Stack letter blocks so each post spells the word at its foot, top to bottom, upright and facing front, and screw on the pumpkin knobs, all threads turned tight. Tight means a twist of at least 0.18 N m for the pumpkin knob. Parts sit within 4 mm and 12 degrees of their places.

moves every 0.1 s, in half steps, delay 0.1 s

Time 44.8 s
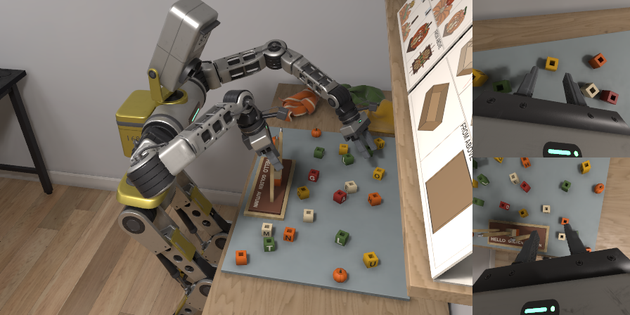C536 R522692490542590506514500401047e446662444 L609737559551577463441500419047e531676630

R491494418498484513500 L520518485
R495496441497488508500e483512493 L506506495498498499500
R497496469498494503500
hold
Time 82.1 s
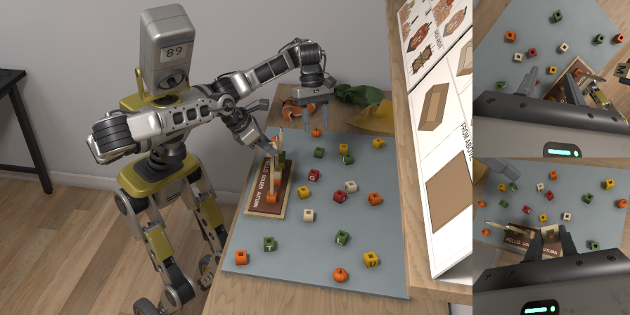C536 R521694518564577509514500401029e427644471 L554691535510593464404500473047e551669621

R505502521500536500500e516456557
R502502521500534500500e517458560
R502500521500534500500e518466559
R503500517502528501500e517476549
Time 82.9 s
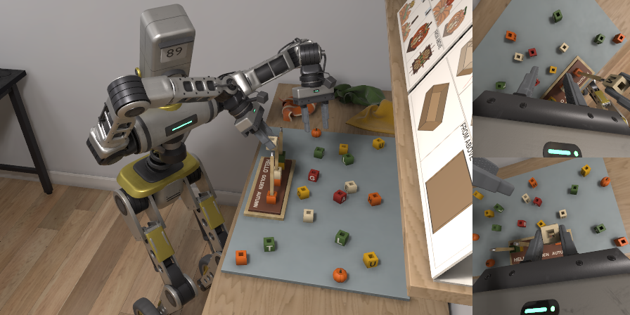C536 R522695524562577485478500403029e433633489 L554691535510593464404500473047e551669621

hold
R500512500
R500524500
R501530498
R500534500
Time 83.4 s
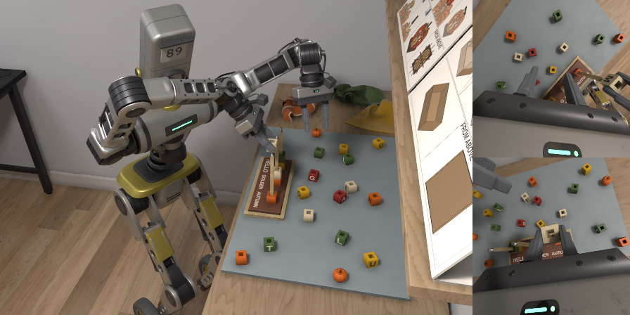C536 R522698524563577486478500402029e434634489 L554691535510593464404500473047e551669621

R500542500
R500550500e517506507
R500568500e525510510
R500582500e535520510
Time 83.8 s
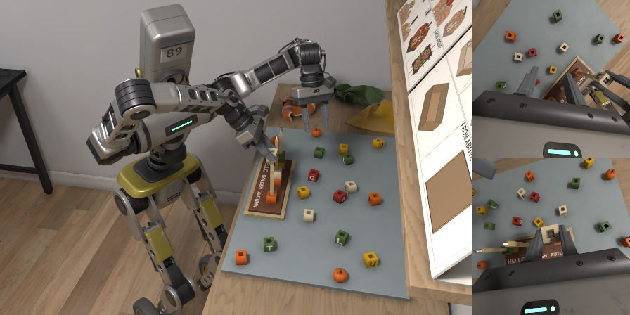C536 R522709524563577486478500402029e439636490 L554691535510593464404500473047e551669621

R500590500e541528507
R500590500e545534505
R497582501e542538502
R498568499e536536501
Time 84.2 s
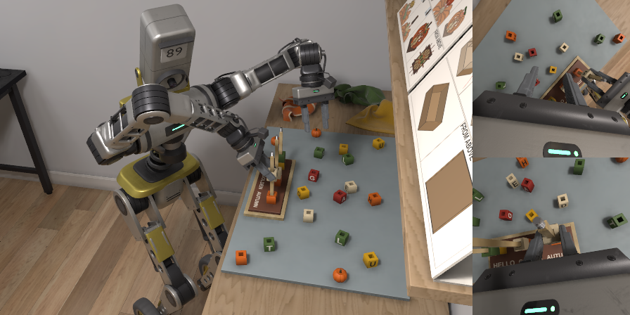C536 R522730524562577486478500402029e449643491 L554691535510593464404500473047e551669621

R500550500e527530499
R500534500e518522498
R500516500e508512498
R500504500e503502499
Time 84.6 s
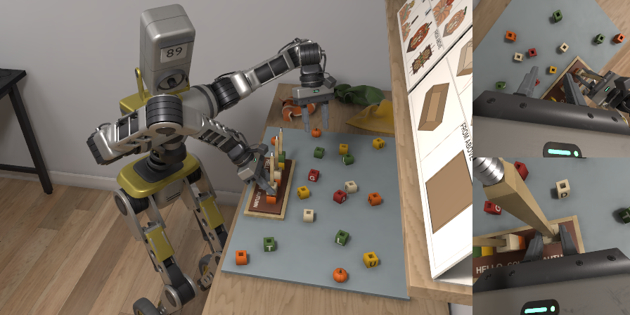C536 R522739524562577486478500402029e453648491 L554691535510593464404500473047e551669621

hold
hold
R500500500500502500518
hold
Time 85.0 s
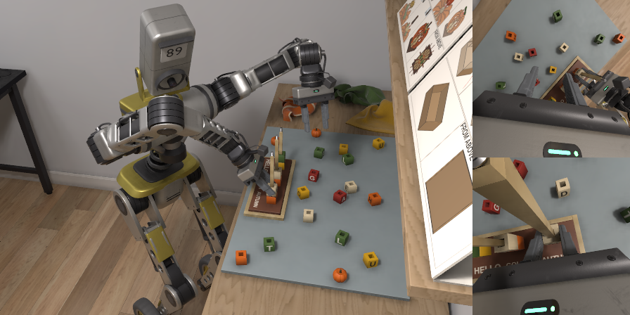C536 R522739524562577485478500402029e453648491 L554691535510593464404500473047e551669621

R500500500
hold
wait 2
R500472500 L510508478498500499500
R500440500 L520518453494502498500
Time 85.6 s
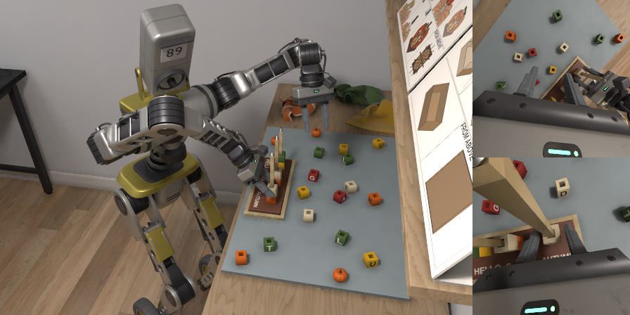C536 R522738524562577485477500403047e452647491 L554691535510593464404500473047e551668620

R498416499e452450503 L526534435492504497500
R500400500e444448503 L530546426490502498500
R501394498e443456497 L532552422490502498500
R499394497e448466491 L532554422490504498500
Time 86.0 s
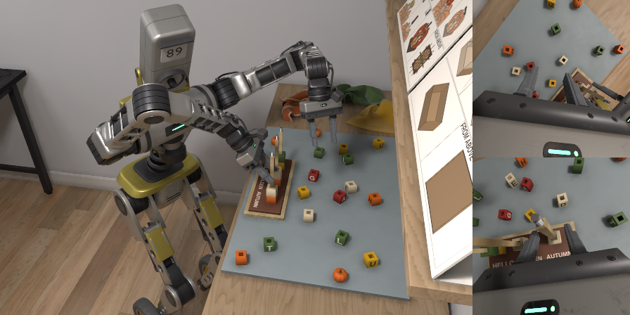C536 R522718524563577485477500403047e440636491 L560700520511590458403500475047e554669611

R492398490502500501500e447476482 L533552421490504498500
R482408477e445482474 L533552421488502496500
R458442451501502506500e436492458 L533554421488502496500
R439474431503506509500e427502447 L533552421490502498500
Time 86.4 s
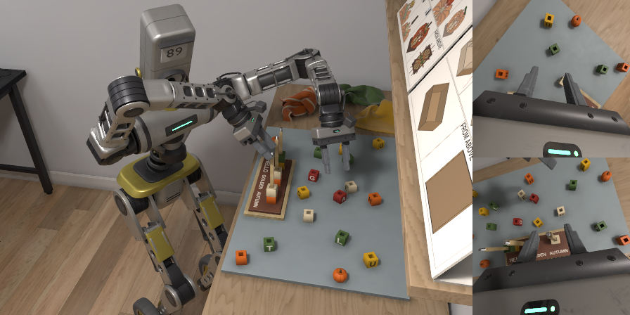C536 R517696518561578485477500403047e428632485 L568713501511586450403500477047e557671600

R430492422503506509500e421512442 L533552421490502498500
R429496419502506508500e420518444 L533552421488504496500
R428498418503506509500e416524449 L533552421488504496500
R427498420503506509500e414528455 L533550421490502498500
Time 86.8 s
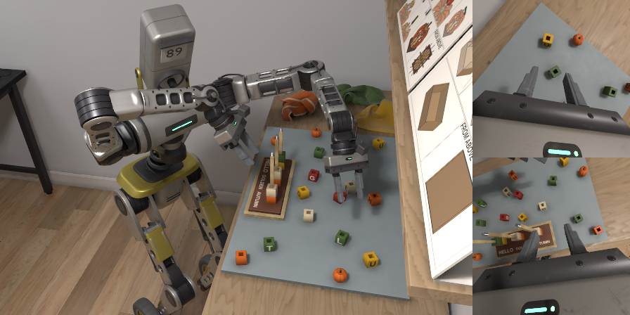C536 R503695503556582485473501404047e409636473 L575724485511582444402500480047e557677585

R427498420503506509500e417532462 L532550422490502498500
R428496421503506509500e418536467 L530550426490502498500
R429496419503506509500e421540474 L526546442492502497500
R429498419500506510500e423542481 L517536461494502498500
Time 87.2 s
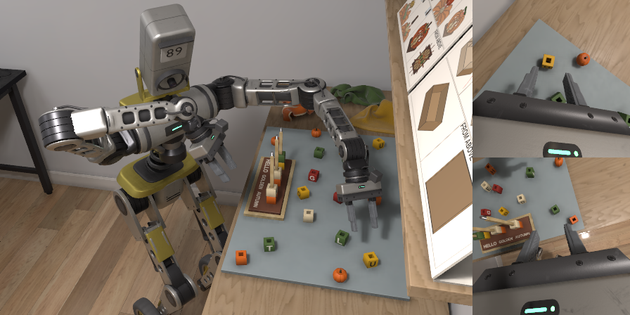C536 R484694483549586485468502405047e390644465 L582736468512578438402500482047e554686570

R428496421500506510500e429544487 L509518480496500499500
R428494421503506509500e432544492
R428494421503506509500
R429496419502508508500
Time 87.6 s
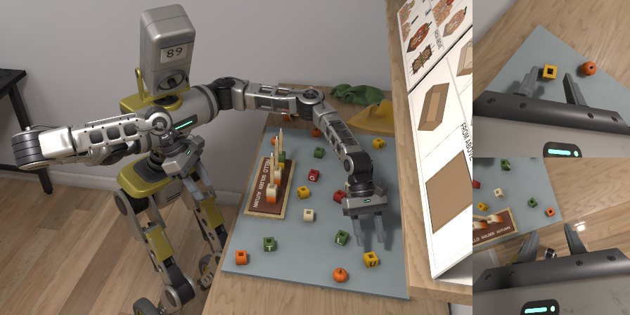C536 R470693467543589485465501406047e374655463 L583739465512577437402500482047e554688568

R429496419503508509500 L500500500
R430496422502506511500e461532504
R442496436502504508500e469522506
R459496454501504506500
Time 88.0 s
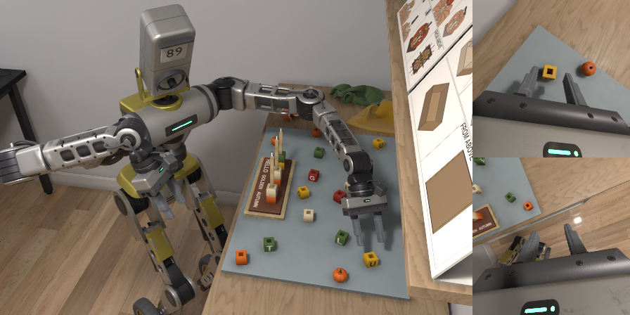C536 R453692449536592486461501408047e365663464 L583739465512577437402500482047e554688568

R478498475
hold
R501500498
hold
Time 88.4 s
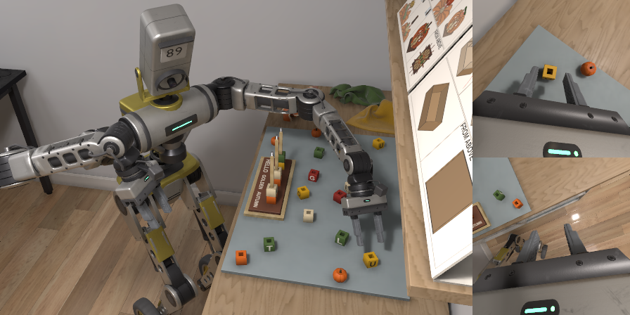C536 R450692446534593485459501409047e364664464 L583739465512577437402500482047e554688568

hold
hold
L502520490500498500500
L505540479500496500500
L505546479
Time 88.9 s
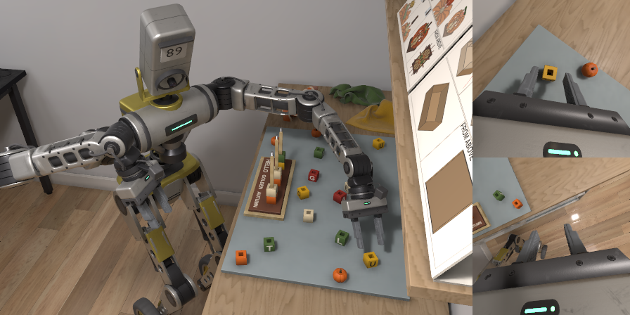C536 R450692446534593485459501409047e364664464 L584743463513577437402500480047e552691565

L503538485500498500500
L502534490
L502530494
L499518497
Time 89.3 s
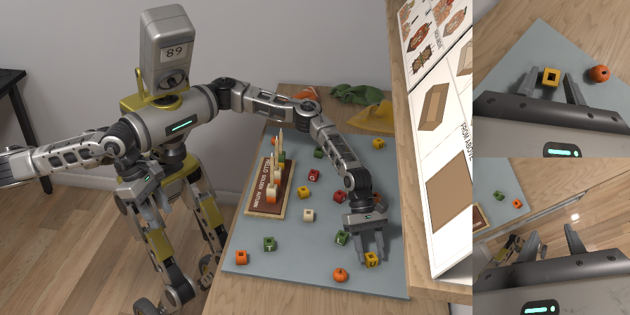C536 R451692446534593485459501409047e364664464 L584751460513577437402500480047e550696560

hold
hold
L500500500498500499460
L501500498498500499460
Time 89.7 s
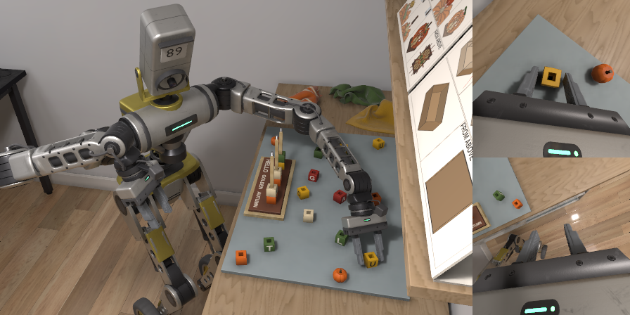C536 R451692446534593485459501409047e364664464 L584752460513576437402500479036e550696561

L500500500500500500464
L500500500
hold
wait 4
L495474504500498500500
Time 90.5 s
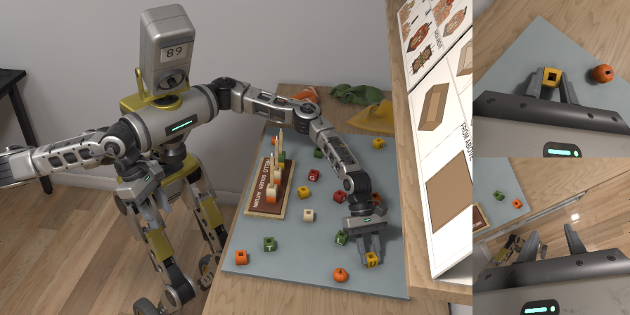C536 R451692446534593485459501409047e364664464 L584752460513576437402500479029e550696561

L489446512500494500500e516454523
L473430528500486500500
L459428542502480501500
L450428551502476501500
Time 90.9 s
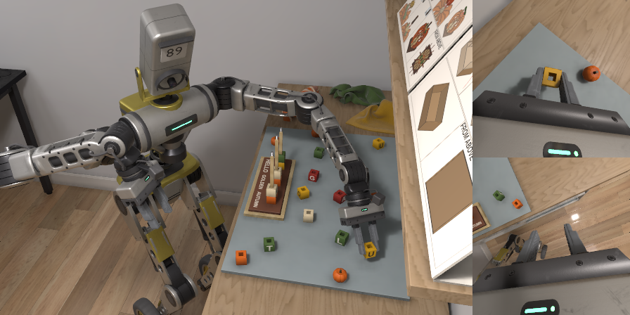C536 R451692446534593485459501409047e364664464 L579738466520576439405500470029e554683569

L449430552500474500500
L448430554500474500500e498436545
L448430554502474501500e493440539
L448430554502474501500e492448533
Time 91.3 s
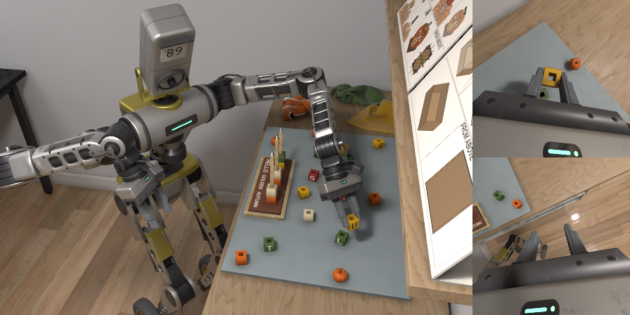C536 R451692446534593485459501409047e364664464 L568724476530576442411500454029e554669580

L449430552500474500500e489452529
L448430554500474500500e486454524
L445434554502472501500e482454519
L440444558502468501500e479454512
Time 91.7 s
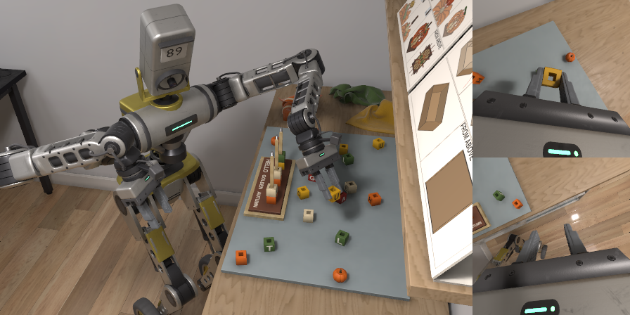C536 R451692446534593485459501409047e364664464 L557708488541576449422500437029e551658586

L437456563502466501500e477456508
L434466566502464501500e474456502
L434472566502464501500e471456497
L433474565500464500500
